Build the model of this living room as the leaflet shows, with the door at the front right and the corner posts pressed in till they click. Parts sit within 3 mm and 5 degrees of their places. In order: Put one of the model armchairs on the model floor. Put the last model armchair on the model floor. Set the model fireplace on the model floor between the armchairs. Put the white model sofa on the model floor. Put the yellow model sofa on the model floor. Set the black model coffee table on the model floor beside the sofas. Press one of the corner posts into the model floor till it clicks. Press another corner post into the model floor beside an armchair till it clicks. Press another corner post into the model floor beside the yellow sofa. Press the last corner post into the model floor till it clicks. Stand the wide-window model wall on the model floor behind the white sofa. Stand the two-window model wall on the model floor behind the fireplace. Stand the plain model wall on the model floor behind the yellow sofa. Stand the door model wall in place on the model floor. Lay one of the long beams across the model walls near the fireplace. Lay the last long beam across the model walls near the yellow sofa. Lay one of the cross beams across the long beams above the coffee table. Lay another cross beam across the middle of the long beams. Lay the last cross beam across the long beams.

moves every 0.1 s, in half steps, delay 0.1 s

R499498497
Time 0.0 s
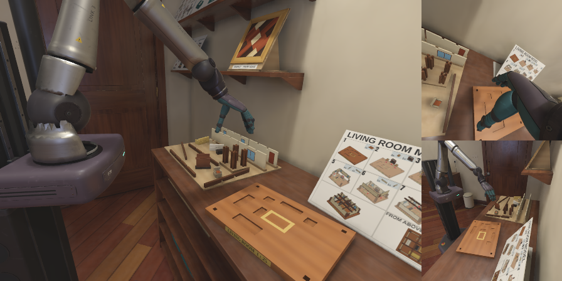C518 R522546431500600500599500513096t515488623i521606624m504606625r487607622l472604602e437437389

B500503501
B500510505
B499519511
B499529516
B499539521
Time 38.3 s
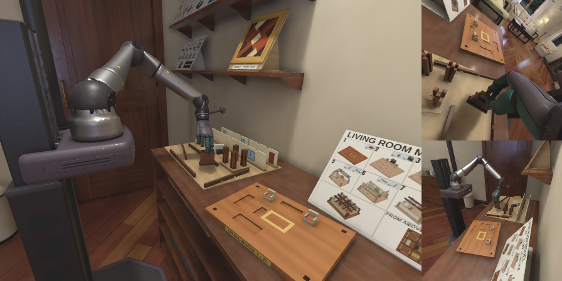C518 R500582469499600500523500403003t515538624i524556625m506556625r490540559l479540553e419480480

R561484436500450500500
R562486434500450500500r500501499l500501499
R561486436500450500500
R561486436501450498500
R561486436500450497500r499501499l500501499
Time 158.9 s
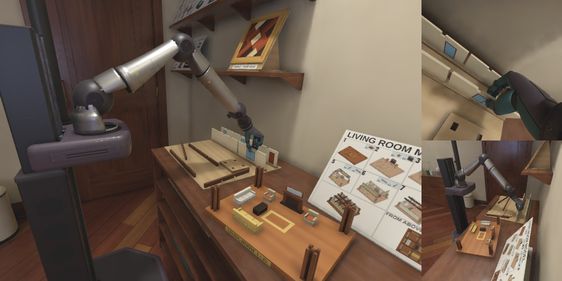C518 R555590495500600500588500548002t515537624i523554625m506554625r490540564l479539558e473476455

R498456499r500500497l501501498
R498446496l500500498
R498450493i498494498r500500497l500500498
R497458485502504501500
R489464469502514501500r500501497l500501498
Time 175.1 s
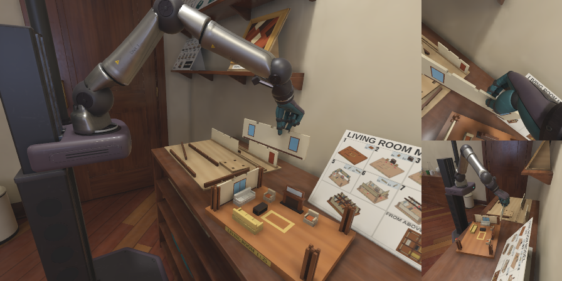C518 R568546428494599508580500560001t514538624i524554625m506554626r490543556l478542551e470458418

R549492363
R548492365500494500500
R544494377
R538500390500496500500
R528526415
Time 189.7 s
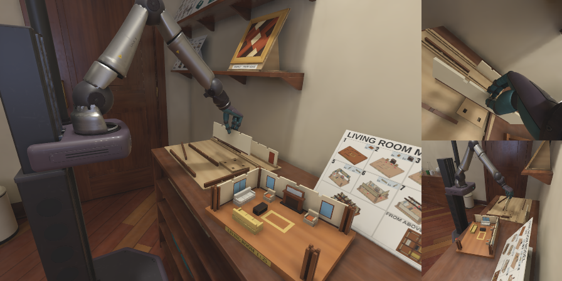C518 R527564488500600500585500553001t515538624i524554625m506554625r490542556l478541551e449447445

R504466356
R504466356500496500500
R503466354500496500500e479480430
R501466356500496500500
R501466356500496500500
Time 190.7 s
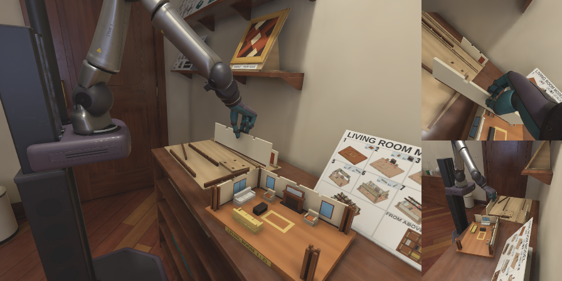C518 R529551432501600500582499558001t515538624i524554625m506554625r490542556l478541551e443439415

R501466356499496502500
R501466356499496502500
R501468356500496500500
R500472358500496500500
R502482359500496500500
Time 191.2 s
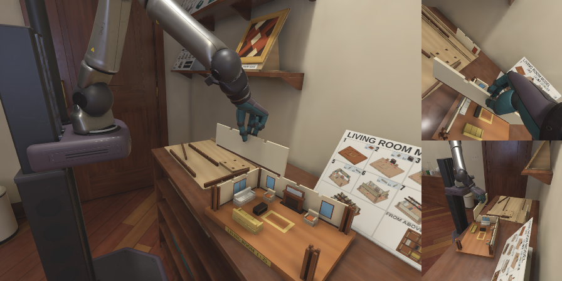C518 R530544401500600500580500560001t515538624i524554625m506554625r490542556l478541551e444440407

R502492362500496500500e536530452
R501514369500496500500
R501534379500496500500
R499560400
R499578423500498500500
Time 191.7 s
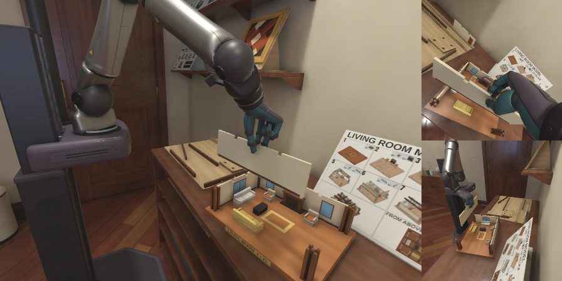C518 R531544374500600500578500562001t515538624i524554625m506554625r490542556l478541551e451446397

R498586450
R498582470
R497562488
R497542495
R497522500
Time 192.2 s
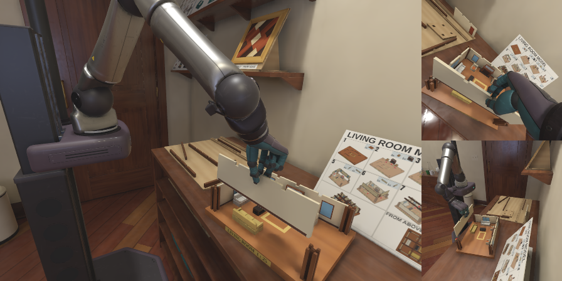C518 R531559363500600501578500563001t515538624i524554625m506554625r490542556l478541551e458454388

R497512500
hold
hold
hold
hold
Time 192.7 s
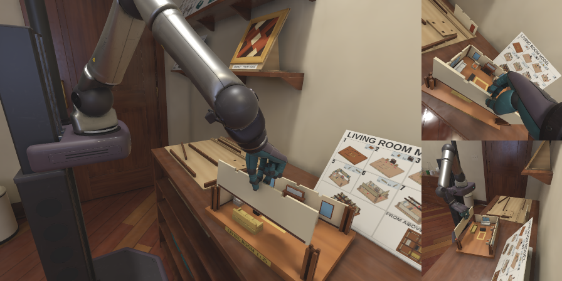C518 R531563363500600500578500563001t515538624i524554625m506554625r490542556l478541551e459456386

hold
hold
R496496505
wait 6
Rt501513496i498492497m500492496r500501499
hold
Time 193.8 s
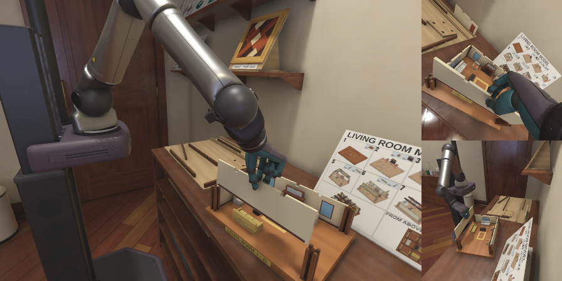C518 R531562364500600500578500563001t515538624i524554625m506554625r490542556l478541551e459456387

hold
R497502500501496496500
R497504500501494493500
R496510499
R497514500501498496500
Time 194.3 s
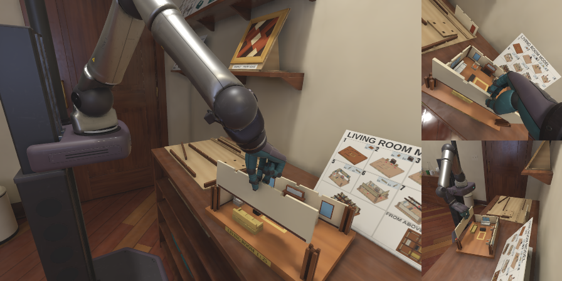C518 R531563364501600501577499564001t515538624i524554625m506554625r490543556l478541551e459456386

R497516500
R499518502
R497518500
R497516500
R497512500
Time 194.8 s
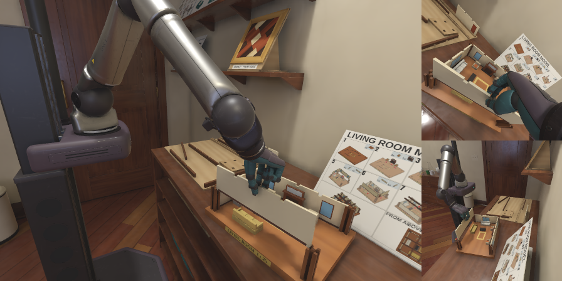C518 R531566364503600501576497565001t515538624i524554625m506554625r490543556l478541551e460457384

hold
hold
hold
hold
R497508500
R497520500
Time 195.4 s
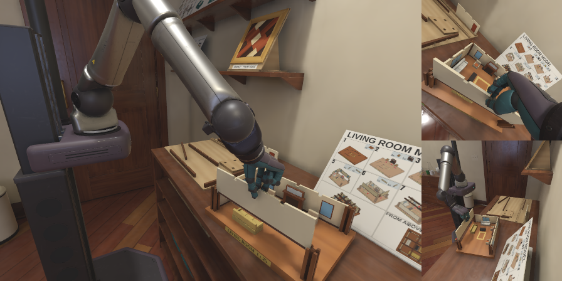C518 R531568363503600501576497565001t515538624i524554625m506554625r490543556l478541551e460458383

R499532502
R499540502
R499544502
R500546500500500500500
R499548502e523530490
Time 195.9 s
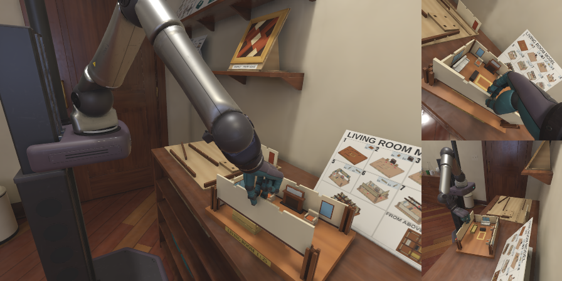C518 R531574363503600501576497565001t515538624i524554625m506554625r490543556l478541551e462462381

R499546502500500503500e522530492
R497542500e519526492
R497534500
R497526500
R499518502
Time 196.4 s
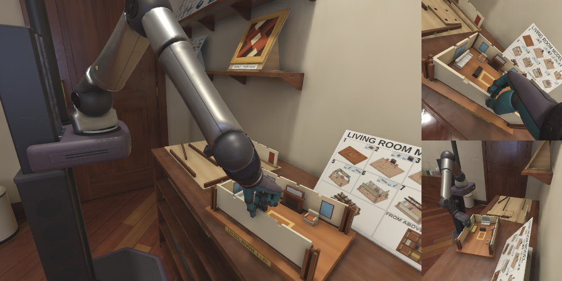C518 R531583363502600501576498565001t515537624i524554625m506554625r490543556l478541551e466467379

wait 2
R497500500
R497498500
hold
Ri498494498m499493497
Rt501511497i499495499m499495498
R497500500t500504499i500498499m500498499
Rt500499500i500501500m501501500
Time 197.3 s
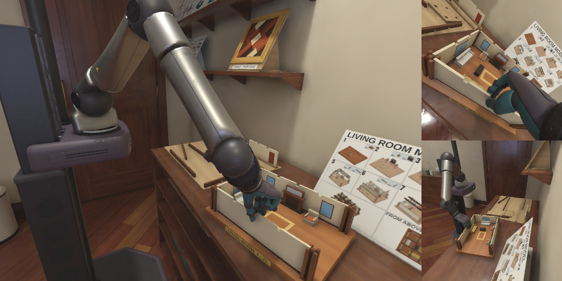C518 R531586363502600501576498565001t515537624i524554626m506554625r490543556l478541551e467469378

Rt500497500i500503500m501503500
R499498502t500495500i500505500m500505500
R499486502t500494500i500507500m500507500r500498504l500499502
R498470503t500497500r500499504l500498505
R498442509i500503500m500503500r500498507l500499504
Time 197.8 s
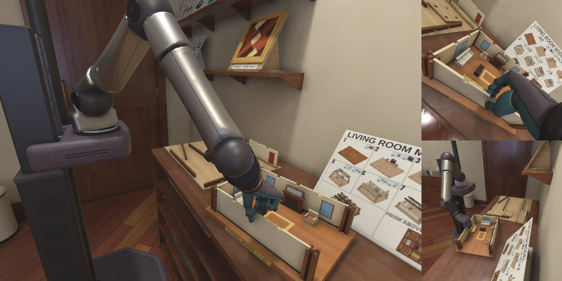C518 R531585363502600501576498565014t515531625i524561625m507560625r490541558l478541552e467469378

R502426520
R509432543r500500504l501500502
R518452570500502500500r500500502l500500502
R528476601500504500500r500500502l500500502
R535490624500506500500r500500502l500500502
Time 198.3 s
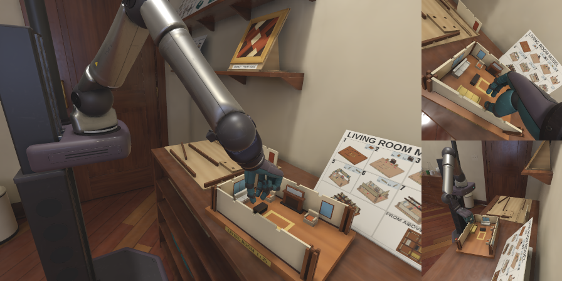C518 R533574370502600501576498564016t515531625i524562625m507562625r490541564l478540557e464461384

R538498636500506500500e514482567
R537502644500506500500r500500501
R539502645499506502500l501499501
R539502645497506500500
R539502645500506500500
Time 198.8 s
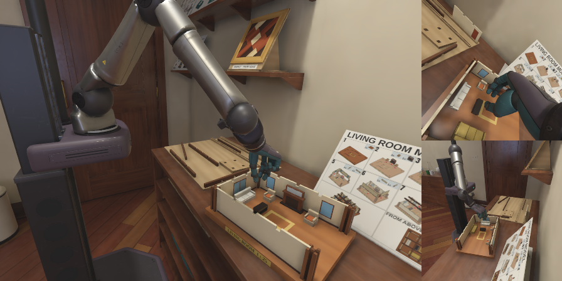C518 R541574397501600501579499561016t515531625i524562625m507562625r490540566l479539559e466457396

R539502645500506500500
R540502646500506500500
R540504646500506500500
R540504646498506499500
R539502645498506499500
